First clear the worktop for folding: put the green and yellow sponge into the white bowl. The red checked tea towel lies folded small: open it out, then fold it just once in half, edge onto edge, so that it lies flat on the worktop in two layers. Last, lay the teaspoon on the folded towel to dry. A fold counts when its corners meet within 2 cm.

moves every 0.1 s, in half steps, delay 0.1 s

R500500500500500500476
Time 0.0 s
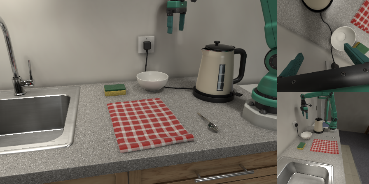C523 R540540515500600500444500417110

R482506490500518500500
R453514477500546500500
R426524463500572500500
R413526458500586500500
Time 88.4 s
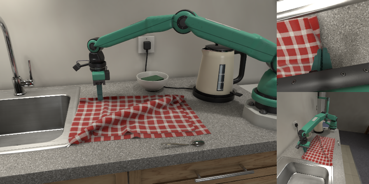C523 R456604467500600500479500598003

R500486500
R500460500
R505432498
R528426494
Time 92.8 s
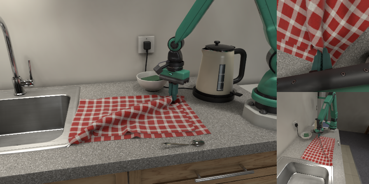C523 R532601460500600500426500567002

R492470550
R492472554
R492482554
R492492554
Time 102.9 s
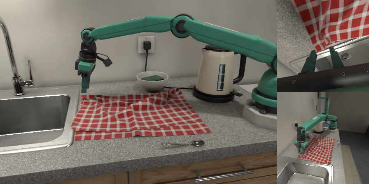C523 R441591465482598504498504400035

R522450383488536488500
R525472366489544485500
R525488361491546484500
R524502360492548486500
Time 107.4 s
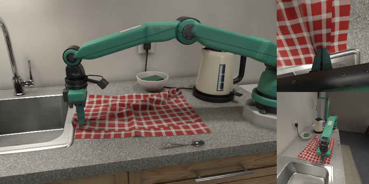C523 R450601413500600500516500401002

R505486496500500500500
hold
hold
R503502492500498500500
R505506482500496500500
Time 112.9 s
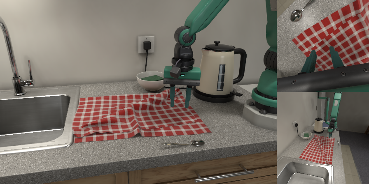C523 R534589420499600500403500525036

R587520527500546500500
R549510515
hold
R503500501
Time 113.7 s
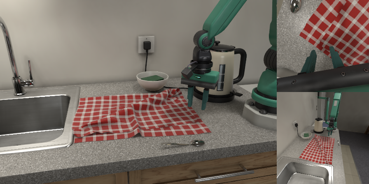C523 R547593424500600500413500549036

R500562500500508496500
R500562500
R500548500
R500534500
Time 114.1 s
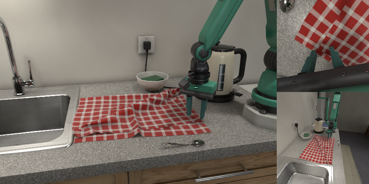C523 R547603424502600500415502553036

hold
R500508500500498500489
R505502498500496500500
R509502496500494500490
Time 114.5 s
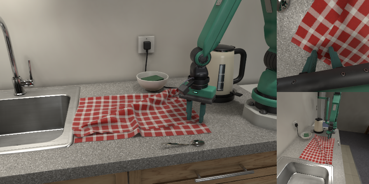C523 R547605424502600500415501552025

R515502493500494500490
R514502492500492500490
R516502491500492500492
R517502490500490500494
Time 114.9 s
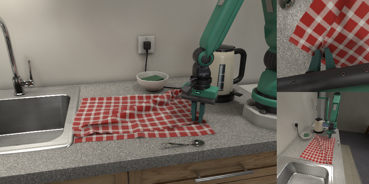C523 R549605423501600500413501549006

R515502493500490500500
R511502495499492498495
R504502498499494498500
hold
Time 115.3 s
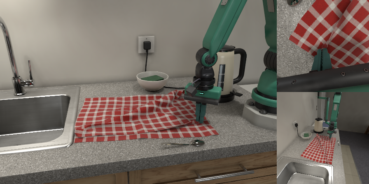C523 R551605422501600500410501545001

hold
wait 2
R502488499500500496500
R503472497500500491500
R502460495502500490500
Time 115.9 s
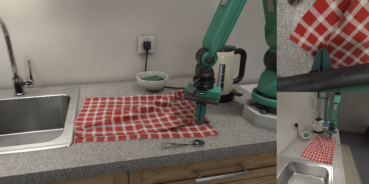C523 R551604422503600500410502544001

R502458495501500493500
R500470496
hold
hold
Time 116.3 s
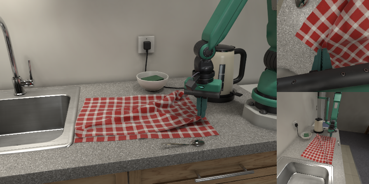C523 R551598421506600501410505544001

hold
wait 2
R510502478502504495500
R519504459504510494500
R524506445506514493500
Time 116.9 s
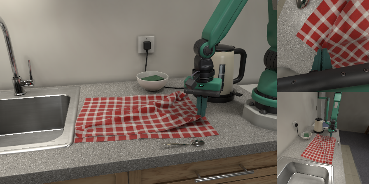C523 R552598419508600501411506545001

R523510448506514493500
R522512455505512496500
R519516459505510498500
R518520461504508498500
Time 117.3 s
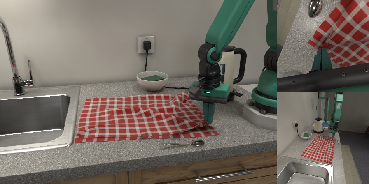C523 R556600410511599504415508552001

R516522467504508498500
R512516477
hold
hold
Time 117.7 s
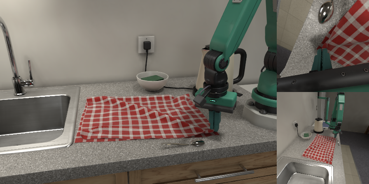C523 R558603404512599505417507555001

hold
R498498501500500500528
R500496500
R500494500
R498486501
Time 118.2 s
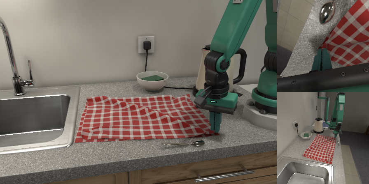C523 R559603404512599505417507555010

R496462500
R483434501498498501506
R452428500496488502500
R415440501494474501500
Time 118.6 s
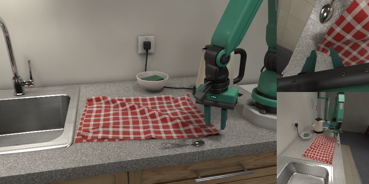C523 R558598404512599505417507555035

R387458503494460501500
R376470501492450501500
R370478499492442501500
R369486497493440503500
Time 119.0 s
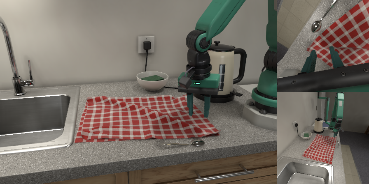C523 R541589405510599503408508538035

R369492496493440503500
R368498494494440505500
R368502494494438505500
R368506494494438505500
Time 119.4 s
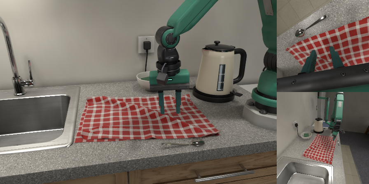C523 R516587404508600502400508499035

R368508494495440504500
R369510491495440504500
R369512491495440504500
R369514491496438506500
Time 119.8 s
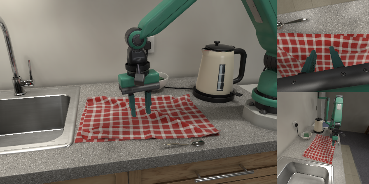C523 R494588402505600501407505463035

R369516491496440506500
R371516490496442506500
R380516492498452505500
R391514492498462505500
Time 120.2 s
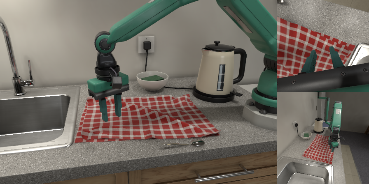C523 R474590401503600501423503437035

R412510494498474505500
R443506495
R473502499499494503500
hold
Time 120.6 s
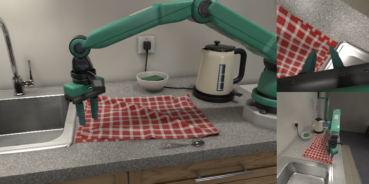C523 R458592400500600500436500423035

hold
hold
R498504501500476500500
R496510502500454500500
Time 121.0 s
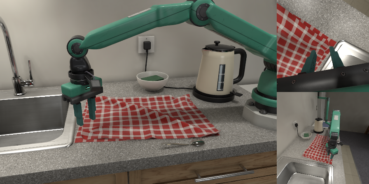C523 R457592400500600500438500422035

R495516504500436500500
R495518504500432500500
R495520504500430500500
R497524503500430500500
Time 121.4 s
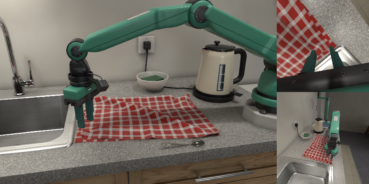C523 R457595401500600500472500404035

R497534503500438500500
R499540503500450500500
R498538501500470500500
R498528501500484500489
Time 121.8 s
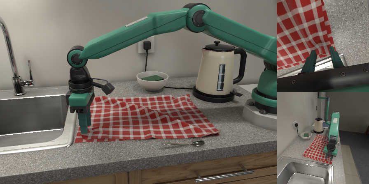C523 R456600401500600500502500400035

R500516500500492500500
R500506500500494500478
R500502500500492500500
R500500500500492500493
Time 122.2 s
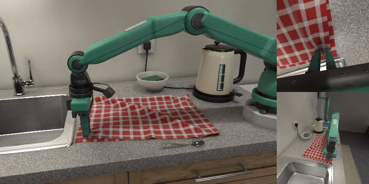C523 R456603401500600500508500400013

R500500500500492500493
R500500500500492500495
R500500500500492500500
R500500500500492500500
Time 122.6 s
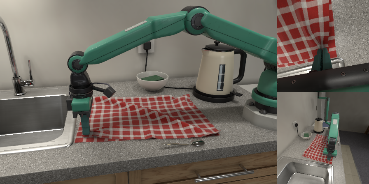C523 R456603401500600500513500401002

R500500500500494500500
hold
hold
hold
R496488500
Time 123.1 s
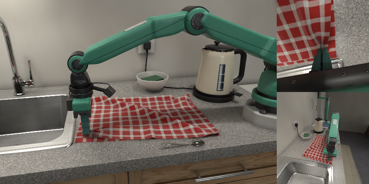C523 R456603401500600500516500401002

R493478499
R488470499
R491472500
R493480499
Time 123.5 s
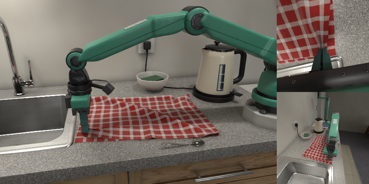C523 R455600401500600500516500401002

hold
R498496501
hold
hold
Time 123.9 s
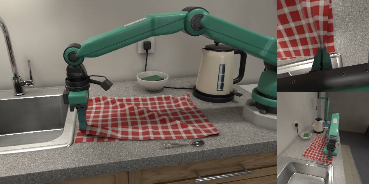C523 R454598401500600500516500401002

R493508494
R487516491500502500500
R486524489
R488526492
R493524499500502500500
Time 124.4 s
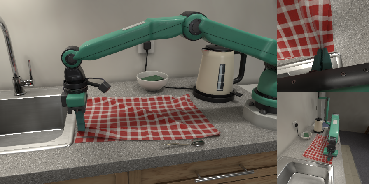C523 R453600400500600500515500401002

R495520504
R496514511500504500500
R498510514
R497508517
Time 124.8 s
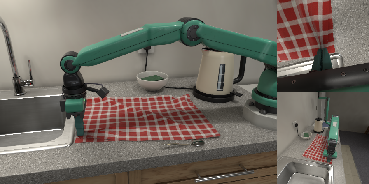C523 R452603400501600500514500401002

R498508516
hold
hold
hold
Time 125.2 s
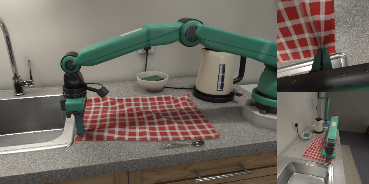C523 R451604403500600500513500401002

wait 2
R501506502
hold
R501506497
R503506492
R503506488
R505504482
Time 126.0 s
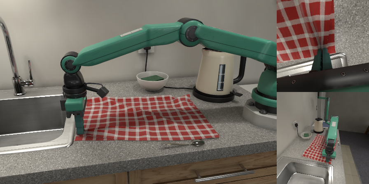C523 R451604402500600500513500401002

R504498485
R503486492
R499474503
R498464510
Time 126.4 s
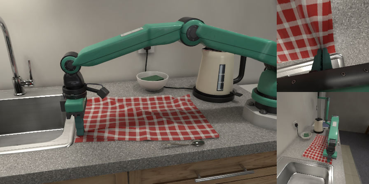C523 R452603400501600500513500401002

R496460515
R497458517
R498466514
hold
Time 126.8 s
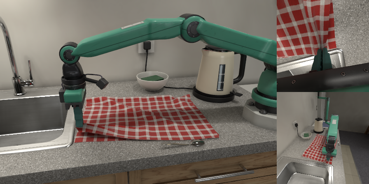C523 R451596403500600500513500401002

hold
hold
R500498500500500500540
R499498498500500500540
R500494496500500500540
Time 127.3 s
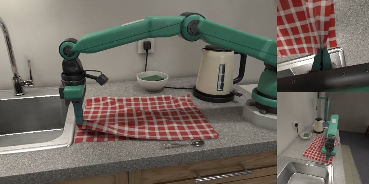C523 R451595404501600500513500401008

R505486487500500500540
R511478482
R510478484
R507488490
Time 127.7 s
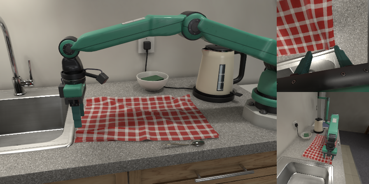C523 R452593402500600500513500401059

hold
hold
hold
R518512501500504500489
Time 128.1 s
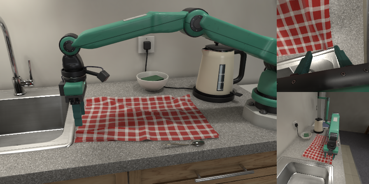C523 R453591401500600500513500401059

R534524502500508500478
R547534501500512500500
R545538502500512500500
R533542500
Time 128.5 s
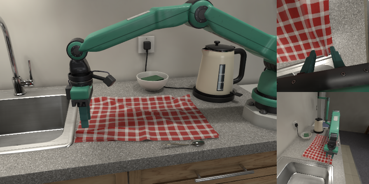C523 R458595401500600500508500400037

R521544502500504500500
R509538500
R504528500500500500488
R500516500500498500500
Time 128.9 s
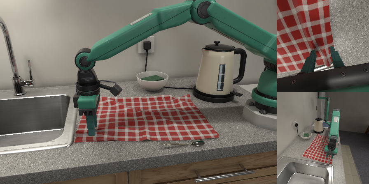C523 R461602401500600500506500400027

R500508500500494500489
R500502500500492500500
R500500500500492500486
R500498500500492500500
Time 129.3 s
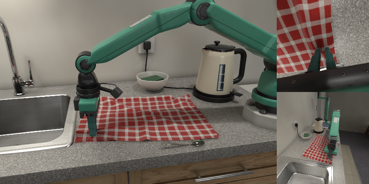C523 R462603401500600500509500400002

R500500500500492500500
R500500500500490500500
R500500500500490500500
hold
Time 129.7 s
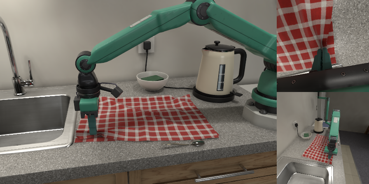C523 R462603401500600500514500401002

hold
hold
R501486502
R502472504
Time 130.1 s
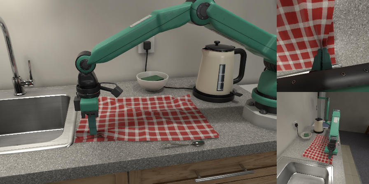C523 R462603401500600500516500401002

R501460506
R501460506
R500472504
R501486502
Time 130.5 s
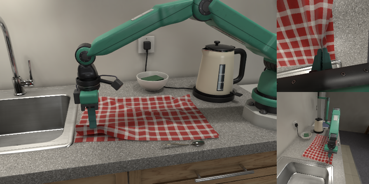C523 R462597402500600500516500401002

hold
hold
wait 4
R500500496500488500500
R503500492500478500500
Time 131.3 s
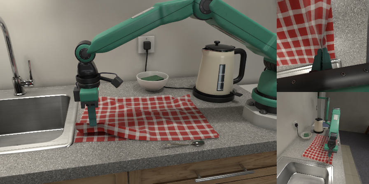C523 R462596402500600500516500401002

R503500488500468500500
R503500488500466500500
R502500486500466500500
R501500488500468500500
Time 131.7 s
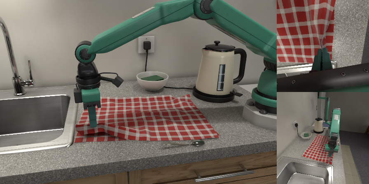C523 R462596400500600500531500405002

R502500490500478500500
hold
hold
hold
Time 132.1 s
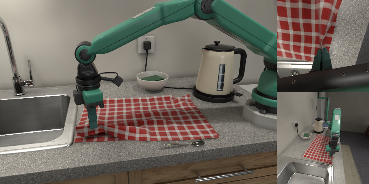C523 R463596399500600500544500410002

R496510495
R492522493500502500500
R493528494500512500500
R495528502500524500500
